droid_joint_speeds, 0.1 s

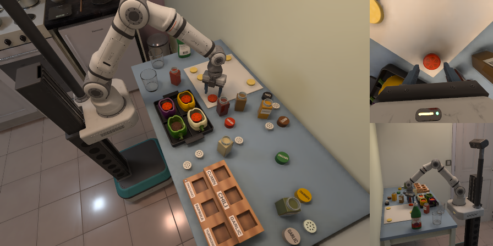R joints 20 36 97 -4 49 -58, 580 -196 57, -4 -3 -100, 65 -76 0, 63. Torso joints 605. Base. Camera 195 -772 787, 19 53 -83, 90 -43 -7

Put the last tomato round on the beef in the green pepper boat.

[0.00, 0.12, 0.04, -0.01, -0.16, 0.01, 0.43, 0.000, 0.000, 0.000, 0.00]
